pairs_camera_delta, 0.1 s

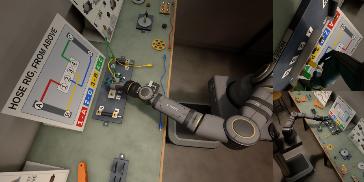R -114 -70 662, -30 -69 66, -95 29 -13, 14, tips 14 21 91, 15 58 92, 5 38 59. Base. Camera 1476, 1 -38 -92

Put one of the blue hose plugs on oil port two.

position x=+1 y=+1 z=-6 rotation rx=+0.1 ry=+0.0 rz=+0.0 grip=+3 thumb thumb_x=+0 thumb_y=-3 thumb_z=-1 index index_x=-2 index_y=+2 index_z=+0 middle middle_x=+1 middle_y=-1 middle_z=+3
